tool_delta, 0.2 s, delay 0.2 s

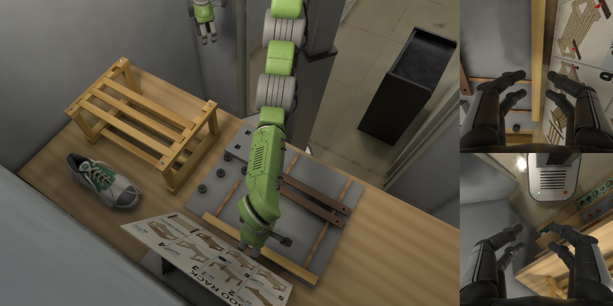R -129 879 1019, 0 100 0, 33 0 -94, 42, tips 18 -29 147, 18 29 147, -18 29 147, -18 -28 147. L 35 925 242, 1 100 0, -52 1 -85, 33, tips 18 25 146, 18 -25 146, -18 -25 146, -18 25 146. Base. Camera 1024, -4 87 49, 100 4 0

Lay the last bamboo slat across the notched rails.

R500500500500500500499i500501500m500500500r500500500 L500500531499501501500t500499500i500500500m500500500r500500500 B500500500
